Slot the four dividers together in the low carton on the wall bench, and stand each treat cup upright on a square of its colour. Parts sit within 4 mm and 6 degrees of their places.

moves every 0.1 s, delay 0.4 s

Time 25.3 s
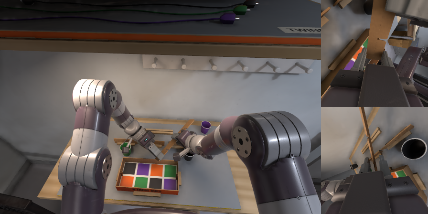C544 R521655356464571561564566462028e545553287 L500660338564568463538431438044e460561325

hold
L500499499501500500518
hold
hold
hold
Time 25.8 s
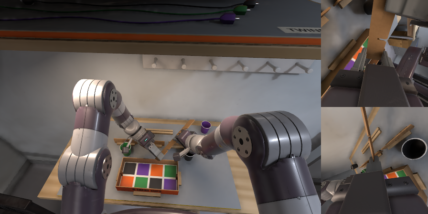C544 R521655356463570561564566461002e546553287 L500660338564568463538431438044e460561325

L498497501
L493492503
L490488505
L489487505
L490490504501498499500
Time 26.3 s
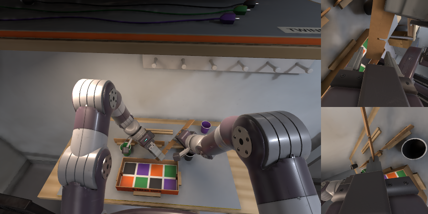C544 R521655356464571561564566462002e545553287 L500660338564568464538432438062e460561325

L491495502504495496500
L491498500508491495500
L490499500510489495500
L489500500512489496500
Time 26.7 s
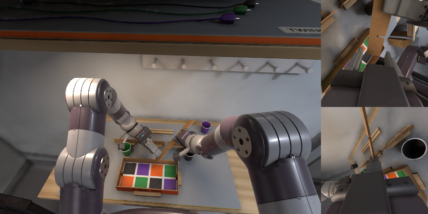C544 R521655356464571561564566462002e546553287 L496655340564568464538432437062e458559323

L488500500513488498500
L485500500513488501500
L483500500514489504500
L482501500515490507500
